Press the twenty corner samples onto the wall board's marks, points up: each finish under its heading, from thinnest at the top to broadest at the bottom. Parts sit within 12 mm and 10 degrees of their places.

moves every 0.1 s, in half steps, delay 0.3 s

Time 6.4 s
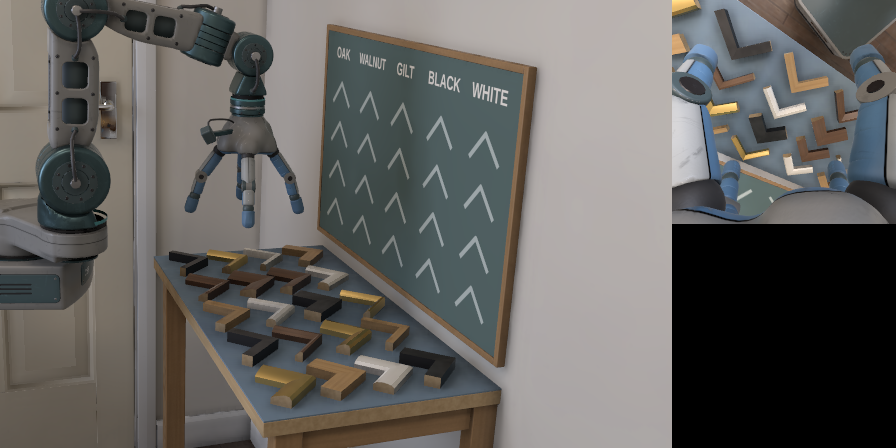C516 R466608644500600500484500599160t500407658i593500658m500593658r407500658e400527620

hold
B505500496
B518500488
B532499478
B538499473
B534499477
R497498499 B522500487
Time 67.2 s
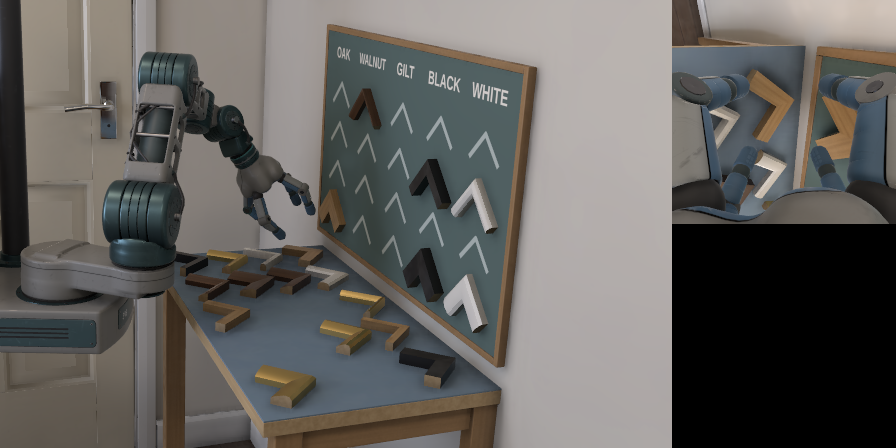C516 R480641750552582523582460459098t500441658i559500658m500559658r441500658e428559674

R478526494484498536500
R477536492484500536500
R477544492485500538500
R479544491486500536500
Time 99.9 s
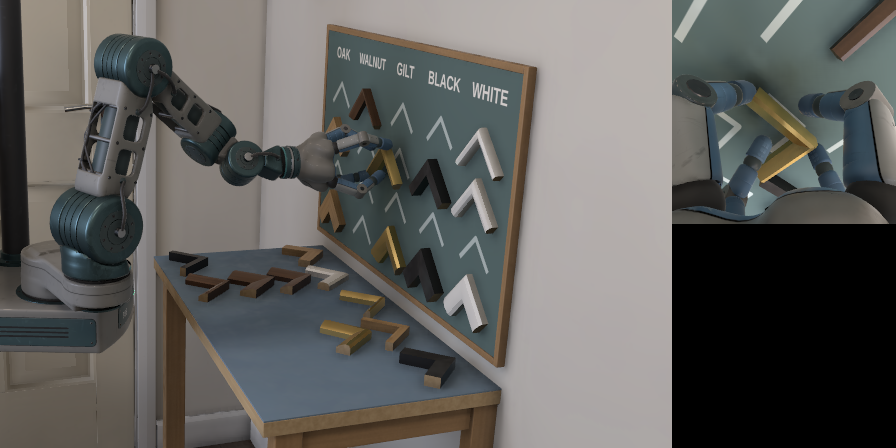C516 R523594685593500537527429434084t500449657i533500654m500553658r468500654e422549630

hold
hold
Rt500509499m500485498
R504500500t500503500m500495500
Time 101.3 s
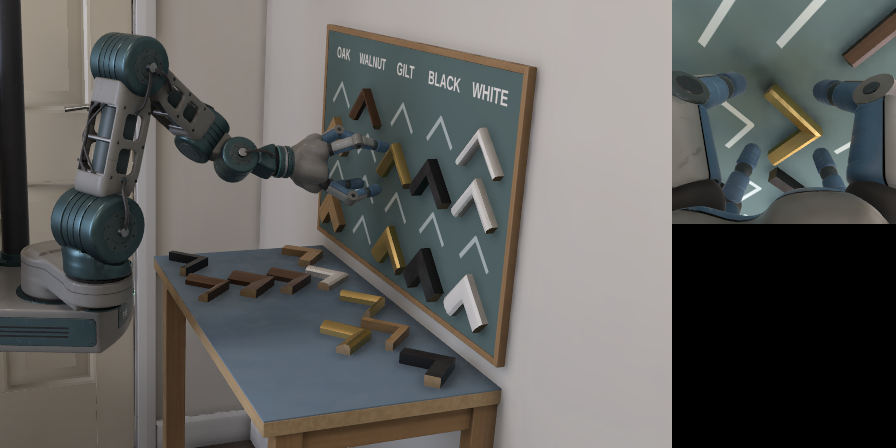C516 R518600686592514536534429438104t500439657i555500657m500562657r445500657e417547626

R459554521485500538500
R460552523483500539500
R457552522483498537500
R454552521484498536500
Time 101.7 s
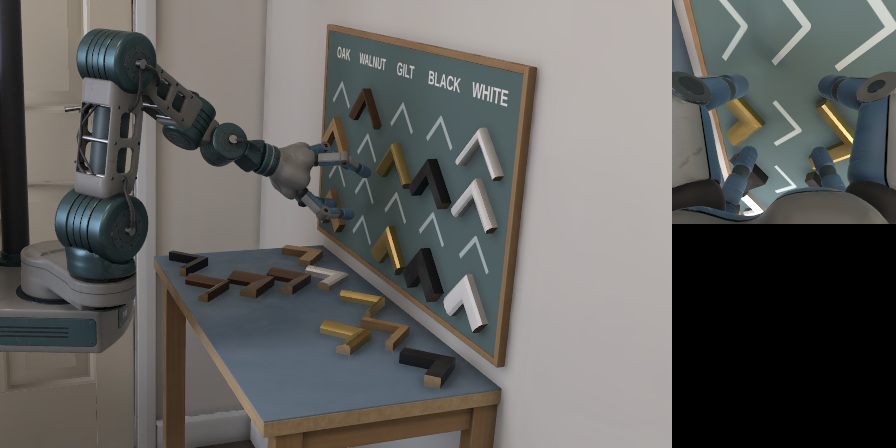C516 R508612690585541534553435446100t500441657i558500657m500560657r441500657e415546624

R454552519485498538500
R452550519485498538500
R452546519484498536500
R451546518484498536500
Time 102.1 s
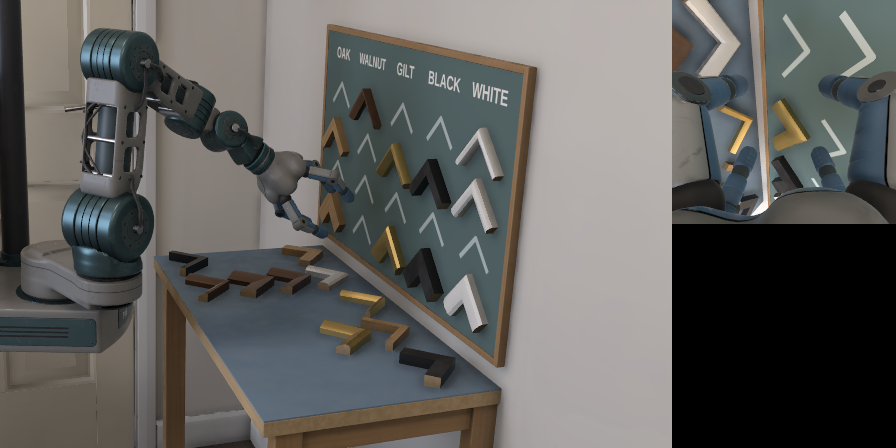C516 R498624694570565528570445454100t500441657i559500657m500560657r441500657e417547626

R449546518484498536500
R448544516485500538500
R448542516485500538500
R448540516484498536500
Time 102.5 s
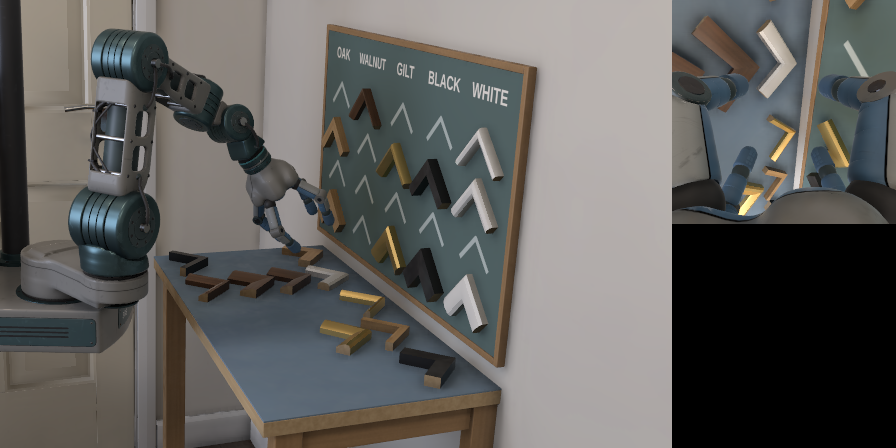C516 R489633697553582522582459459100t500441657i559500657m500560657r441500657e420547630

R448540515484498536500
R449542512484498536500
R452544509485498538500
R457544506486498536500
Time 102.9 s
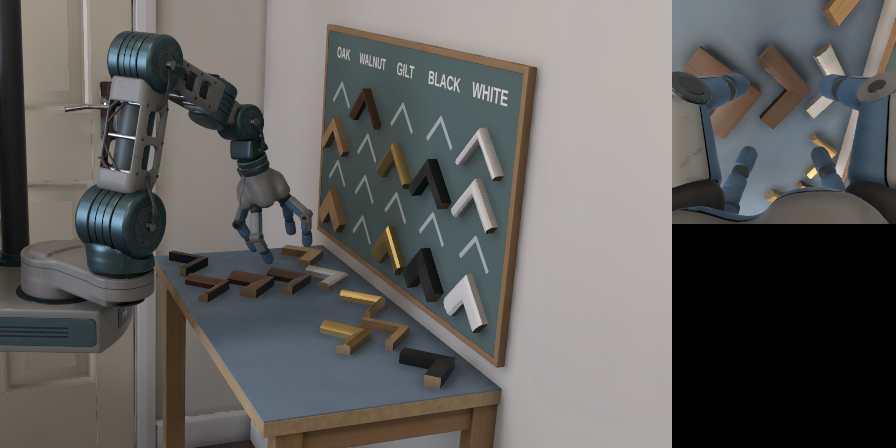C516 R476643701526596511591480464100t500441657i559500657m500560657r441500657e426549640

R474530504492500523500
R489512500
R499500498501500502500
hold
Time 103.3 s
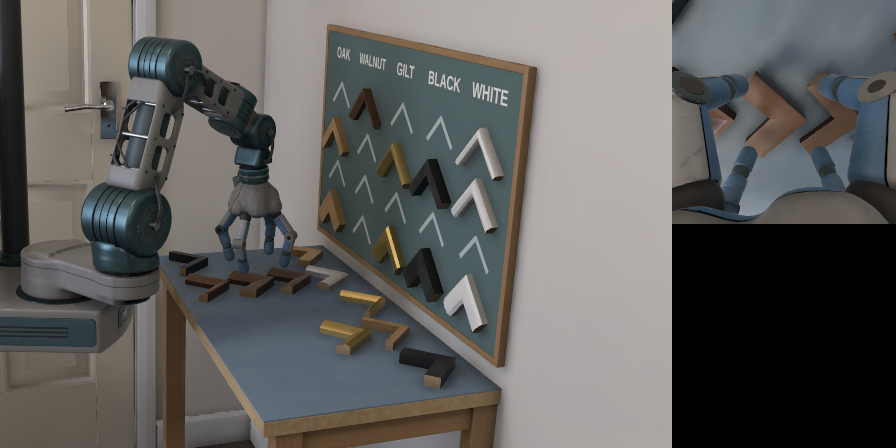C516 R466653702501600501594499466100t500441657i559500657m500560657r441500657e433552649

hold
R500514500
R498528501
R498534501
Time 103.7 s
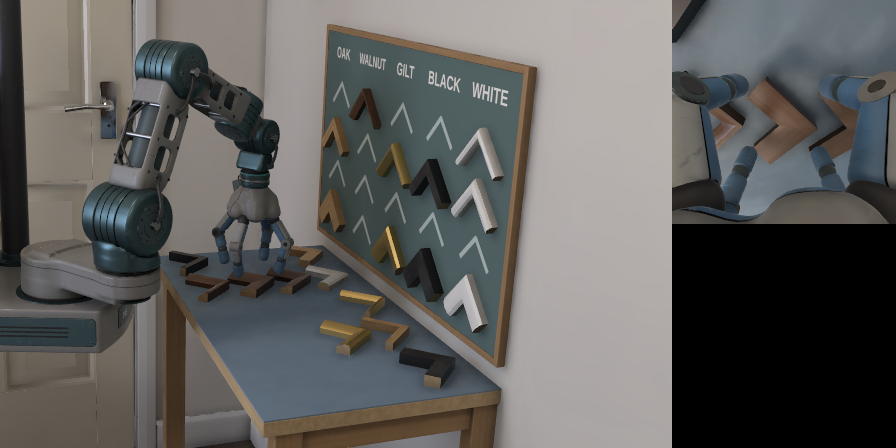C516 R465653702499600500594501466100t500441657i559500657m500560657r441500657e433552649

R500530500
R499520498
hold
hold
